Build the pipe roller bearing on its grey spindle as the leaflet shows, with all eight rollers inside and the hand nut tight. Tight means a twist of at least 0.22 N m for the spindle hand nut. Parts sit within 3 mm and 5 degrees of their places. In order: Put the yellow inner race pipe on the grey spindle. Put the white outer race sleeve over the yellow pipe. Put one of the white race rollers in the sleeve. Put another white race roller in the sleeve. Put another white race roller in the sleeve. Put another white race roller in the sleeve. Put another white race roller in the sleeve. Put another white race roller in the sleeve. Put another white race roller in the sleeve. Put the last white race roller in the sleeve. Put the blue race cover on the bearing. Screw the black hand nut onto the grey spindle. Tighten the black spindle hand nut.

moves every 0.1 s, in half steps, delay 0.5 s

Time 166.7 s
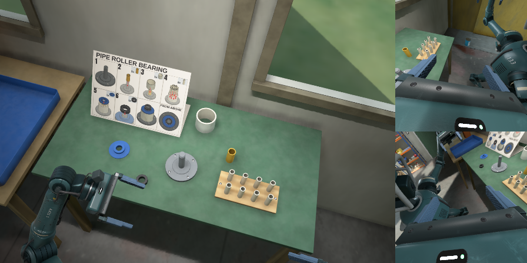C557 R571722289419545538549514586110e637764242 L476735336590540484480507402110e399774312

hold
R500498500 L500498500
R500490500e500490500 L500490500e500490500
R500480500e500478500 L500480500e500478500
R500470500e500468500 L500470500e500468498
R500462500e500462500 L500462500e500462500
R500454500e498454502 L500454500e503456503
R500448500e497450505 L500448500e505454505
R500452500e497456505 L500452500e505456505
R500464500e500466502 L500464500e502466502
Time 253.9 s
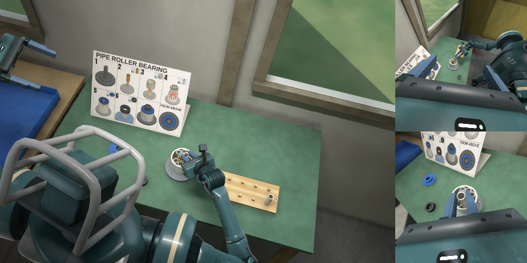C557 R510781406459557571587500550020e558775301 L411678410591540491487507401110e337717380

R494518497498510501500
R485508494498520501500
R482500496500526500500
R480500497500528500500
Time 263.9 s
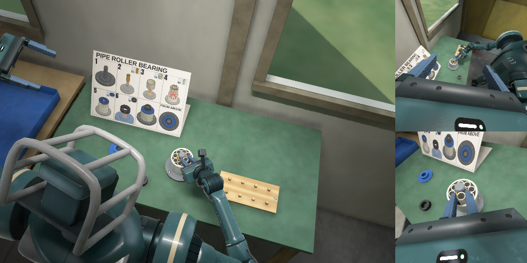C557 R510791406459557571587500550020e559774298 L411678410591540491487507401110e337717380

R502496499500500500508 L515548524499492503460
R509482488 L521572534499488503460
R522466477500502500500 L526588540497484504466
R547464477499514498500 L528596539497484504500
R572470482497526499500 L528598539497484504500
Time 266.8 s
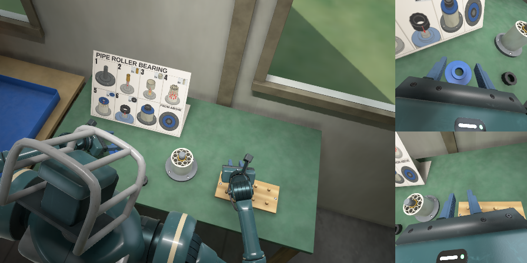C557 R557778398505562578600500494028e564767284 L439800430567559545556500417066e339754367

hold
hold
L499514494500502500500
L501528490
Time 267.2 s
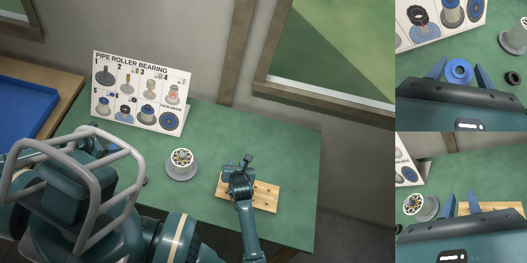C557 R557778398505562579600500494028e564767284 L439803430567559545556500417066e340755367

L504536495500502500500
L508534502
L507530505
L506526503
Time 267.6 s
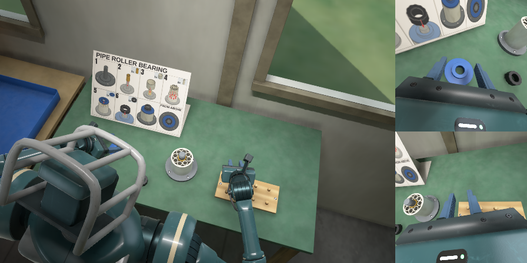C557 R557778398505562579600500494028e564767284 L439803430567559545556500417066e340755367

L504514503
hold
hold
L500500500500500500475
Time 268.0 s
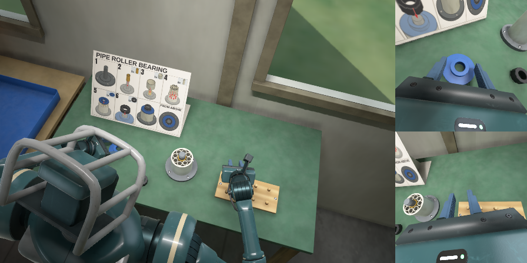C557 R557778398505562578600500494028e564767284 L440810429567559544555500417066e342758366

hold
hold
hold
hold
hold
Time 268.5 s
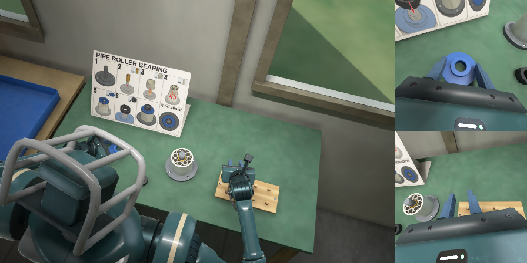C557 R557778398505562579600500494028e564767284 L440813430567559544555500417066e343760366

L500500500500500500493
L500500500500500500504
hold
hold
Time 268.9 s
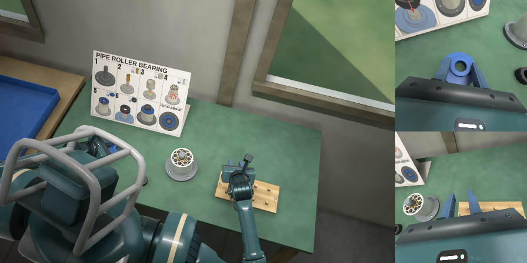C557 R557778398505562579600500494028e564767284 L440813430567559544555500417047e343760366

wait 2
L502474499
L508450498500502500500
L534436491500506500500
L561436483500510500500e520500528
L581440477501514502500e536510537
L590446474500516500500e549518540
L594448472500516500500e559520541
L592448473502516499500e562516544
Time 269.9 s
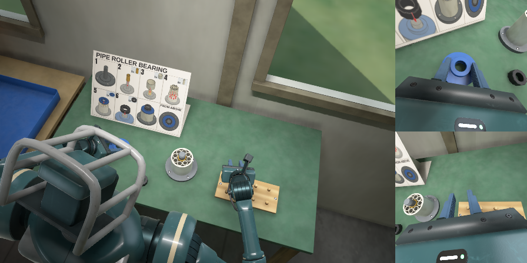C557 R557778398505562579600500494028e564767284 L442806429568560544554500416047e342759367

L591448471502516499500
L591452471500516500500
L596460471500516500500
L598472472500516500500
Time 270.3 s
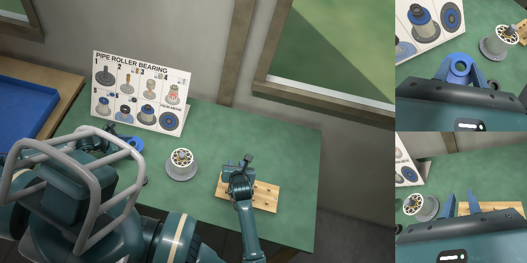C557 R557778398505562578600500494028e564767284 L459794424572560536545500411047e350761374

L600484471500514500500
L598494472500514500500
L582502476500512500500
L560506481500510500500
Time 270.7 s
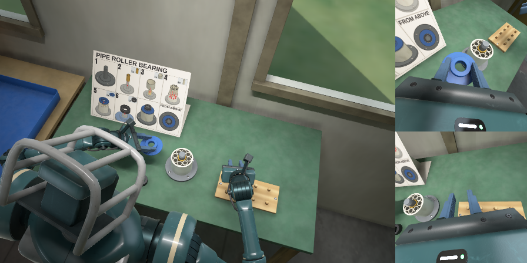C557 R557778398505562578600500494028e564767284 L477784419575559529536500407047e365764383

L535508490
L516510496500502500500
hold
L500504500
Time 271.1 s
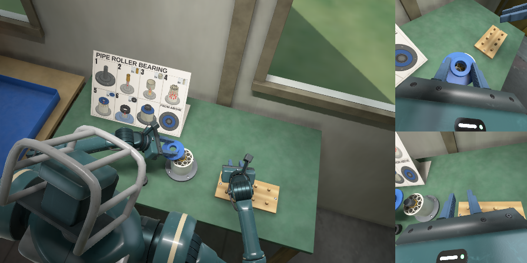C557 R557778398505562578600500494028e564767284 L498780413578559521525500403047e385766389

hold
hold
hold
L498506505
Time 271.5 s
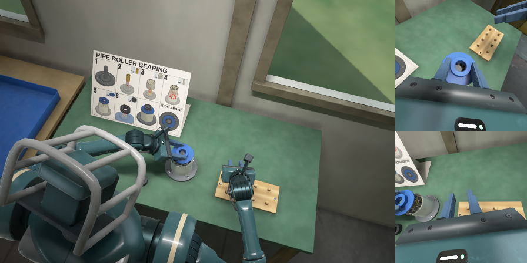C557 R557778398505562579600500494028e564767284 L508782410579560517521500402047e393766390

L498514508
L498520505
L499520503
L501524502
L500528500
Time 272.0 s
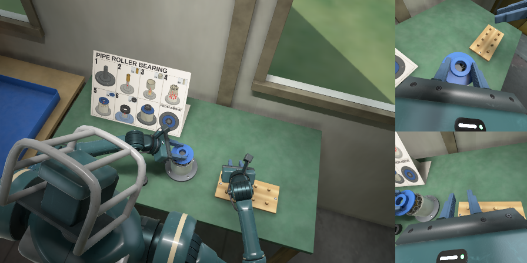C557 R557778398505562579600500494028e564767284 L508783410579559517521500402047e393766390

L500522500
L500512500
hold
L500502500
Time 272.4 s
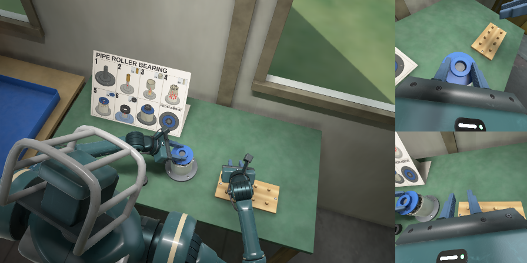C557 R557778398505562579600500494028e564767284 L507787411579559517521500402047e392767389

hold
hold
hold
L500500500500500500513
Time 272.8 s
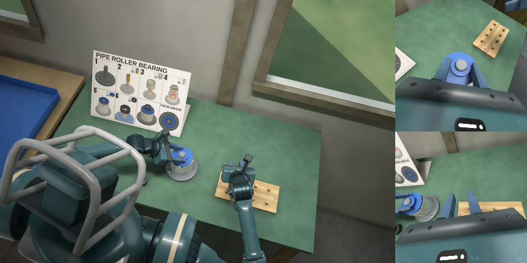C557 R557778398505562579600500494028e564767284 L507791411579559517521500402047e392769388

hold
hold
hold
L492488498e489490506
L481468494
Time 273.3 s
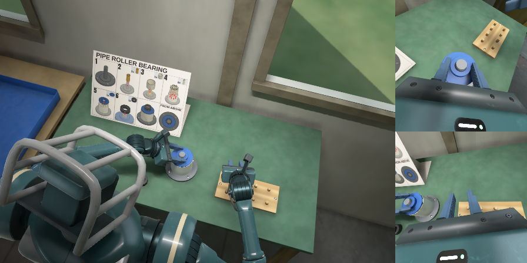C557 R557778398505562579600500494028e564767284 L507791411579559517521500402048e392769388

L466466491498498505506
L456482485494496515500
L452500483490492524500
L454518482489490531500
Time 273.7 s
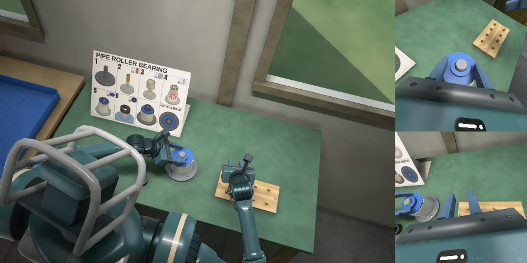C557 R557778398505562579600500494028e564767284 L507791411579560517521500402060e392769388

L455526479489490533500
L455528479487490534500
L453526480486490533500
L452526478488490532500
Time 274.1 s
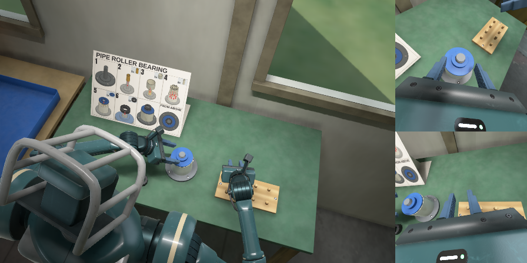C557 R557778398505562579600500494028e564767284 L501786409575563517522499402066e387766389

L452526478489490533500
L454526477489490533500
L451528477488490532500
L445532473486490533500
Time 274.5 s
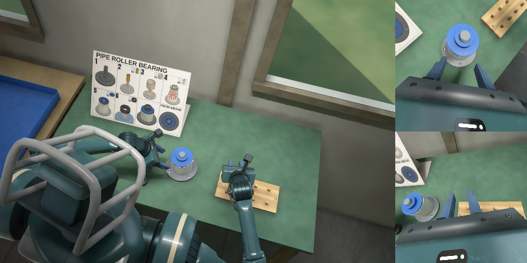C557 R557778398505562579600500494028e564767284 L489791404555583515531497405066e387763391

L444532476487490534500
L453528480489490533500
L465524485490490528500
L478518489493492520500
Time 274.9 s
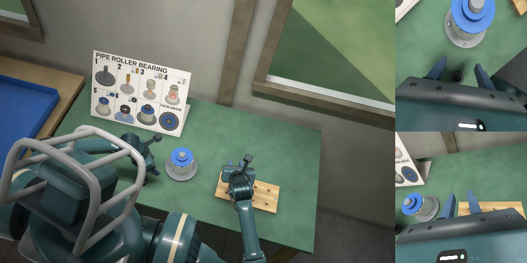C557 R557778398505562579600500494028e564767284 L479797399532594510538497408066e389761393

L487512493495496512500
L494510497
hold
L500504500
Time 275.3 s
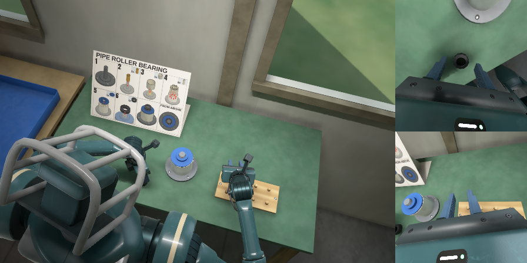C557 R557778398505562579600500494028e564767284 L468803395508600503546499411066e390761393

hold
hold
hold
L506514499
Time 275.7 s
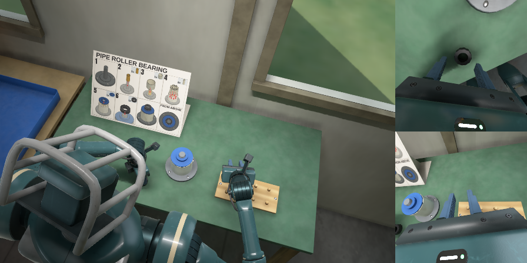C557 R557778398505562579600500494028e564767284 L465806393501600500548500412066e392762393

L510528497499502503500
L507534496
L502532499
L500528500
L498524501
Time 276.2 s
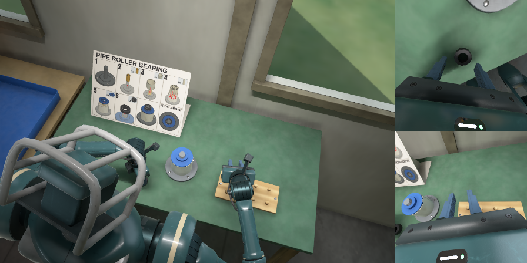C557 R557778398505562579600500494028e564767284 L465806393501600500548500412066e392762393

L500516500
L500506500
hold
L500498500500500500475
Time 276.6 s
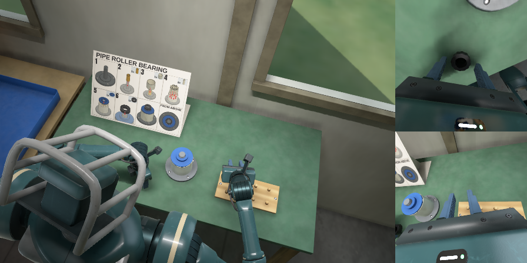C557 R557778398505562578600500494028e564767284 L467813393499600500547500412066e393764392

hold
hold
hold
hold
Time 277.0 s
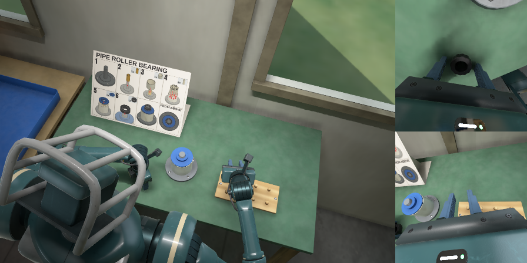C557 R557778398505562579600500494028e564767284 L467816393499600500547500412066e393765391

hold
L500500500500500500493
L500500500500500500504
hold
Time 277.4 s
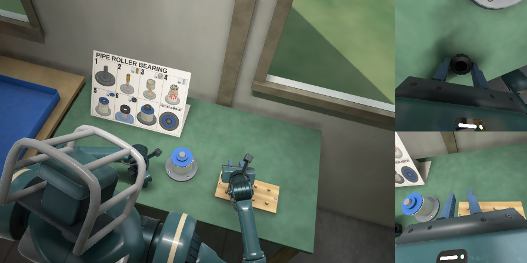C557 R557778398505562579600500494028e564767284 L467816393499600500547500412048e393765391

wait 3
L500476500
L503452501499498498500
L513442507500488500500
L524442510500476500500e527468524
L532448512500470500500e531460529
L534454516500466500500e534454529
L534456516500464500500e533448528
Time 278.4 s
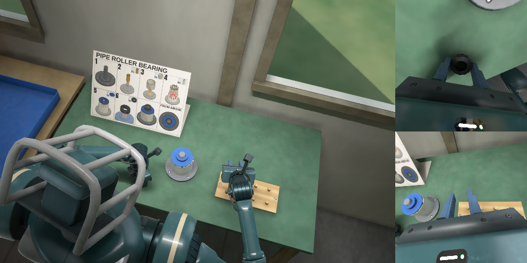C557 R557778398505562579600500494028e564767284 L467812393500600500547500412047e393764391

L536456517502464499500e535452522
L538456516502464499500e536452519
L536458517499464498500e537460514
L539462518499464498500e538470507
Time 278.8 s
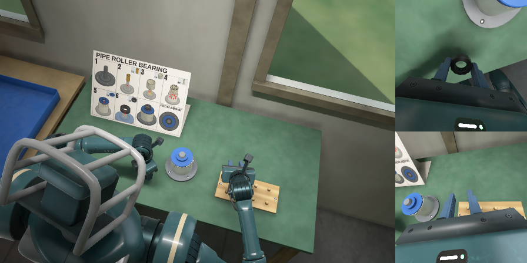C557 R557778398505562578600500494028e564767284 L472801395500600500562500422047e398758396

L539466518500464500500e541468505
L543470520502466499500e541462505
L543478520502466499500e543470499
L545484521500464500500
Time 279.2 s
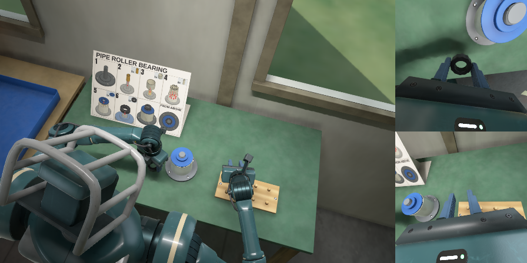C557 R557778398505562578600500494028e564767284 L480791399500600500581500442047e405747401

L548490522499464498500
L553496526501464497500
L555502525502466499500
L542506518502472499500
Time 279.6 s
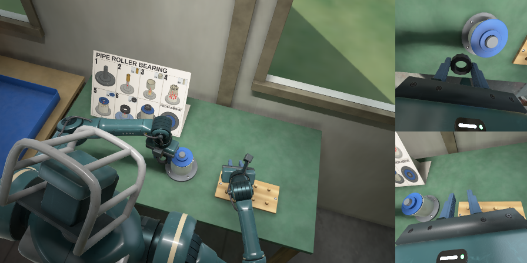C557 R557778398505562578600500494028e564767284 L489785403500600500594500465047e414740402

L527506513502478499500
L513506507502488499500
L506506503
L501506502
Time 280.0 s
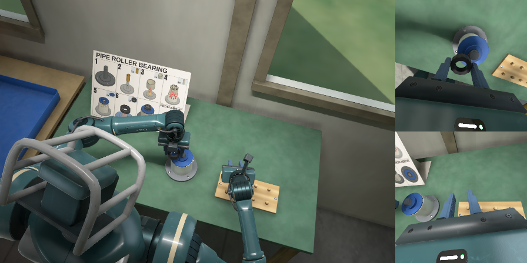C557 R557778398505562578600500494028e564767284 L500783408500600499600500492047e425736400

L500504500500500500500
hold
hold
hold
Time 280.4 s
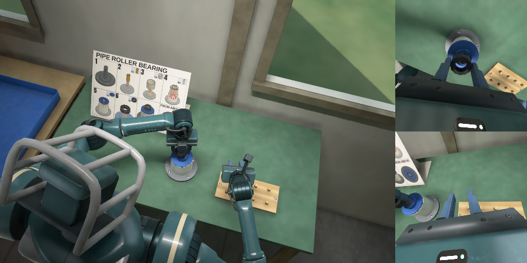C557 R557778398505562579600500494028e564767284 L505784410500600500600500505047e432735397

L501502502
L504506503
L505508502
L505508502
L503508501
L502508499
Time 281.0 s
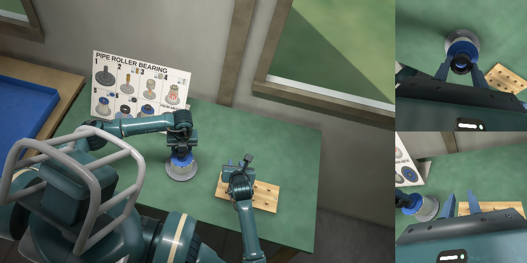C557 R557778398505562579600500494028e564767284 L505785411500600500600500505047e432735397

L500506500
L500506500
L500508500
L500508500
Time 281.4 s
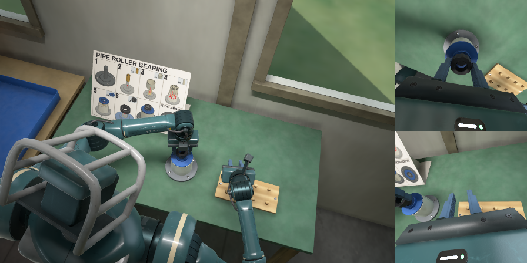C557 R557778398505562579600500494028e564767284 L506787411500600500600500505047e433736396

L500500500
hold
hold
hold
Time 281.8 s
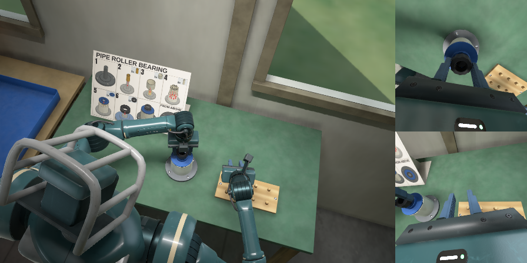C557 R557778398505562579600500494028e564767284 L506788411500600500600500505047e433736396

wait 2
L500500500498542501500
L500500500498586501500
L500500500499602503500
L500500500501602502500
L500500500501604502500
L500500500499604503500
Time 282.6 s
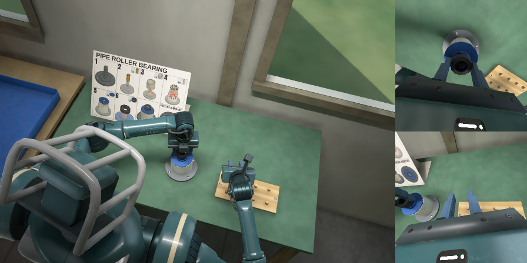C557 R557778398505562579600500494028e564767284 L506789411500600500600500505047e433736396

L500500500500604504500
L500500500501604502500
L501500502501604502500
L501500502501604502500
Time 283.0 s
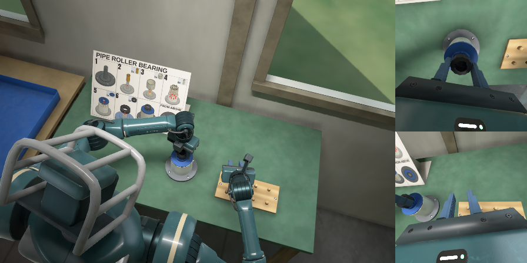C557 R557778398505562579600500494028e564767284 L506789411500600500580500441047e433734396

L499500503501604502500
L499500503501606502500
L499500503501604502500
L499500503499604503500e502500499
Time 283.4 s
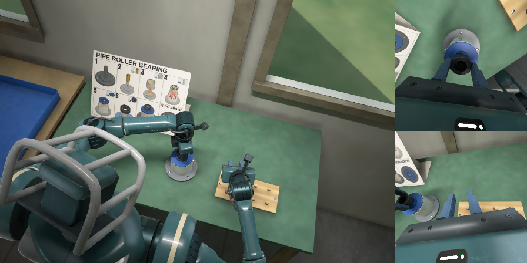C557 R557778398505562579600500494028e564767284 L506789411500600499516500401047e433732397

L499500503499604503500
L499500503499604503500
L499500503499604503500
L499500503499602503500
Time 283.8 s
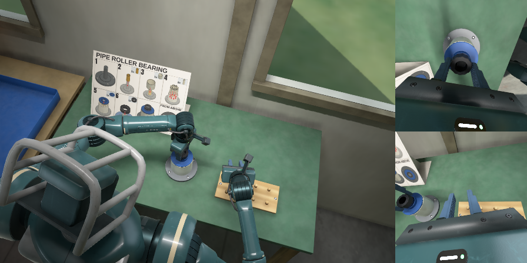C557 R557778398505562579600500494028e564767284 L506789411500600500450500413047e433730397

L501500502499604503500
L501500502499604503500
L501500502502604504500
L501500502501596502500
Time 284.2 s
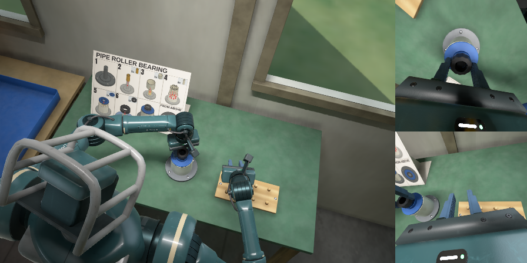C557 R557778398505562579600500494028e564767284 L506789411500600500401500483047e433729398

L501500502501560502500
L501500502501522502500
hold
hold
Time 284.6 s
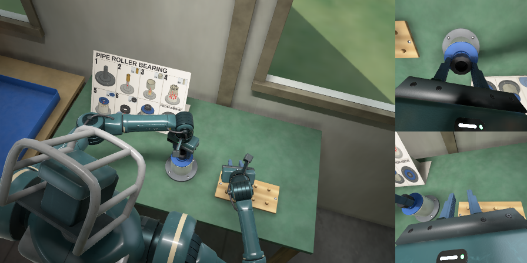C557 R557778398505562579600500494028e564767284 L506789411500600500418500557047e433728398

L501500502500500500510
L501500502500500500509
hold
L500500500
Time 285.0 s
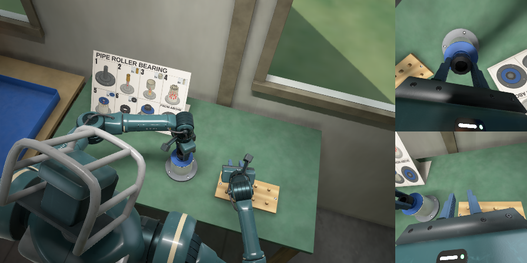C557 R557778398505562579600500494028e564767284 L506789411500600500452500588047e433727398

L500500500500492500500
L500500500502456499500
L500500500502416499500
L500500500499398498500
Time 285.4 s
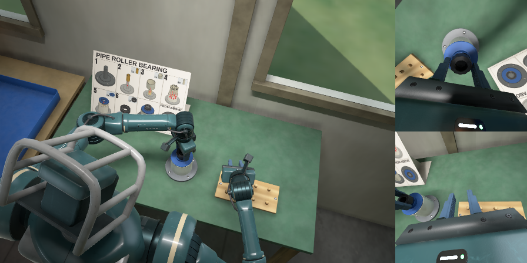C557 R557778398505562579600500494028e564767284 L506789411500600500452500588056e433727398

L500500500499396498500
L500500500501394497500e497512499
L499500498501394497500
L499502498499394498500
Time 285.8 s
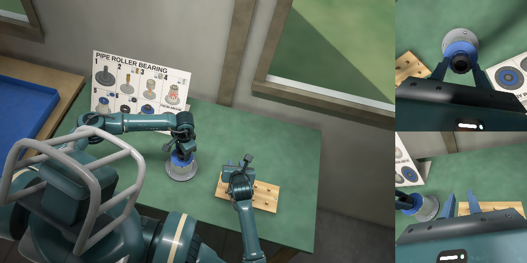C557 R557778398505562579600500494028e564767284 L507789411500600500441500581056e433727398

L500500500500394500500
L500500500502394499500
L500500500501394497500
L500500500501394497500
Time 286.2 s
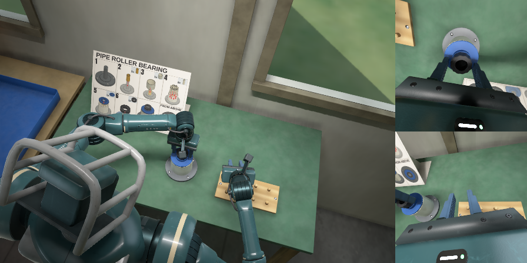C557 R557778398505562579600500494028e564767284 L507789411500600500401500516056e433728398

L500500500499394498500
L500500500499394498500e503516496
L500500500502394499500
L500500500502394499500
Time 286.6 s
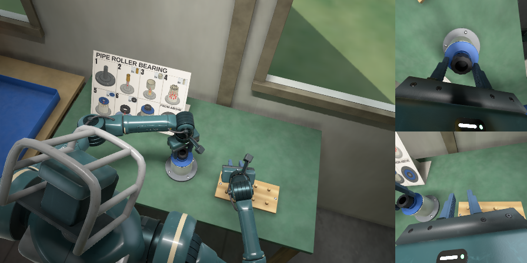C557 R557778398505562579600500494028e564767284 L506789411500600500419500441056e433729397

L500500500499394498500
L500500500499396498500
L500500500502396499500
L501500497502394499500
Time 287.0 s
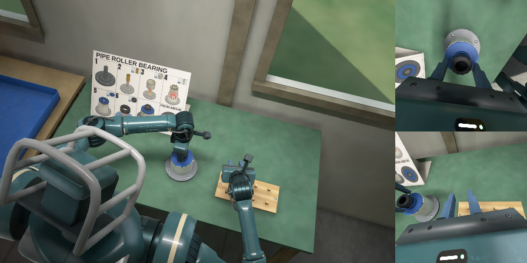C557 R557778398505562579600500494028e564767284 L506789411500600500476500403056e433732397

L500502500499394498500
L500500500499394498500
L500500500500394500500
L502500499502394499500
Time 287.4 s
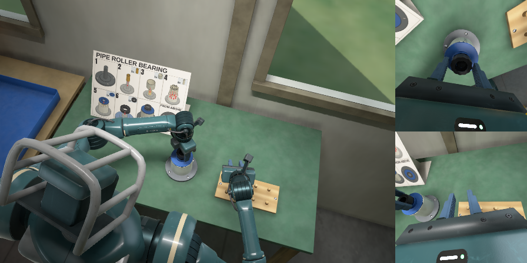C557 R557778398505562579600500494028e564767284 L506789411500600500560499420056e433733397

L500500500502396499500e501518493
L500500500500396500500
L500500500499394498500
L500500500501394497500
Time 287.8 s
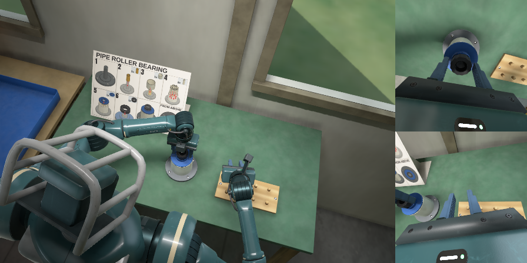C557 R557778398505562579600500494028e564767284 L506789411500600499599500486056e433735396

L498500501502400499500
L500502500500438500500
hold
L500500500500496500500
